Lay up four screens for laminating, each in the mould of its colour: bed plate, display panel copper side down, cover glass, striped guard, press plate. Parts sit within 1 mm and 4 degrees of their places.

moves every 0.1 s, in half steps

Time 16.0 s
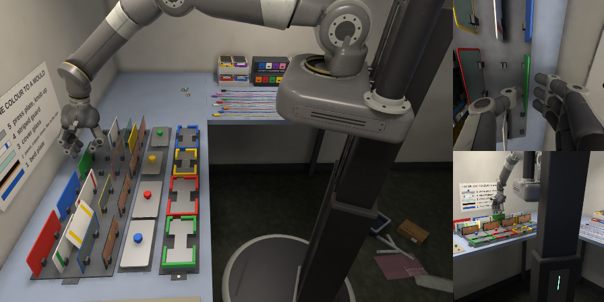C537 R381657457483599499402483493018t500478676i530520678m500520678r470520678e472530447

R502514502t500505500i500495500m500495500r500495500
R502514502t500505500i500496500m500496500r500496500
R500512502t500505500i500495500m500495500r500495500
R500510502t500505500i500495500m500495500r500495500
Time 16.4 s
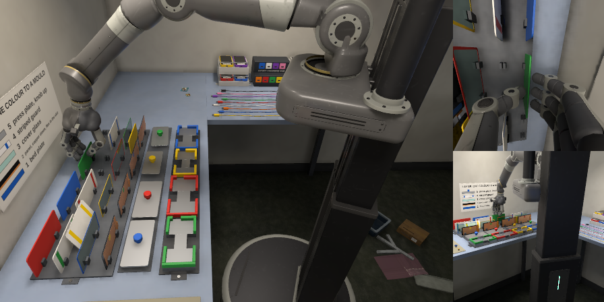C537 R382660458483599499402483493008t500483676i530514678m500514678r470514678e472532447

Rt500505500i500495500m500495500r500495500
R500502500t500505500i500495500m500495500r500495500
R500500500t500505500i500495500m500495500r500495500
Rt500501500i500499500m500500499r500500499
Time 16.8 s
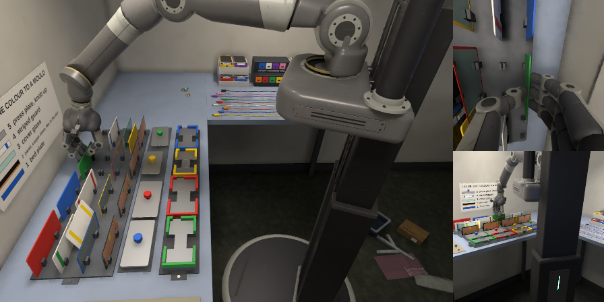C537 R382660458483599499402483493001t500487676i530510678m500511678r470511678e472533447

Rt500504498i500498499m500498499r500499499
Rt500509496i500497498m500497498r500497498
Rt500511495i500495497m500495498r500494498
hold
Ri500494498m500494498r500494498
R500498500
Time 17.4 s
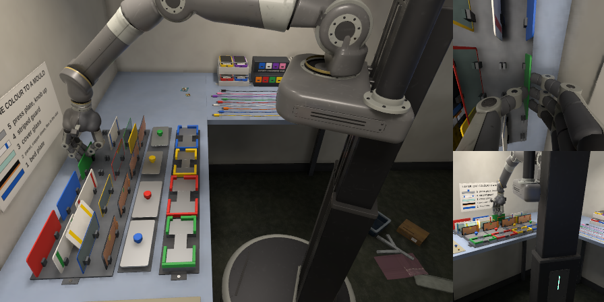C537 R382660458483599499402483493000t500488675i530510678m500510678r470510678e472533447

R500486500500500502500
R500470500
R502446500500500504500
R508430497500500506500
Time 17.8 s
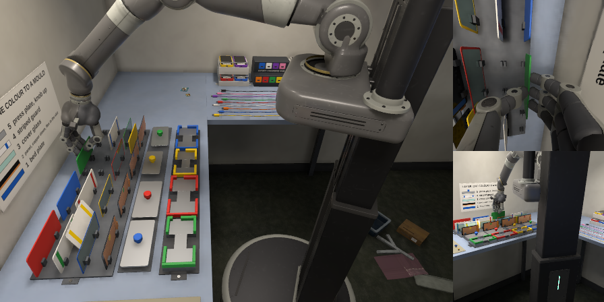C537 R382652458480598499402480493000t500488675i530510678m500510678r470510678e473526448

R519420485499500508500
R536424473499500512500
R553444458499500514500
R568468445499500514500
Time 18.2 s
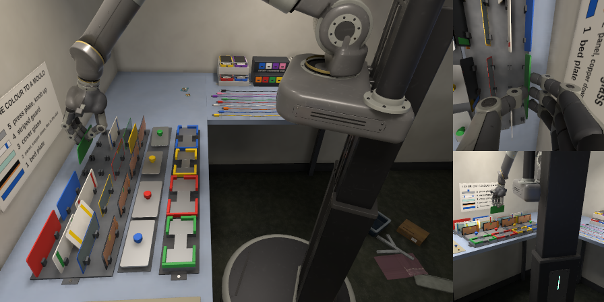C537 R391638450470596498405470493000t500488675i530510678m500510678r470510678e479503447

R577490437499500516500
R581502436499500516500
R585508434499500516500
R585508432499500516500
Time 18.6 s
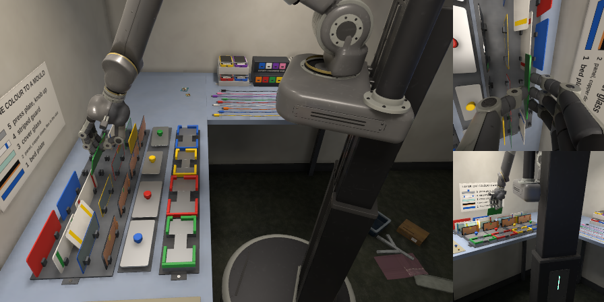C537 R409638436458591497409458494000t500488675i530510678m500510678r470510678e486490441

R585508432499500516500
R583508432499500516500
R581508434499500516500
R581508434499500516500
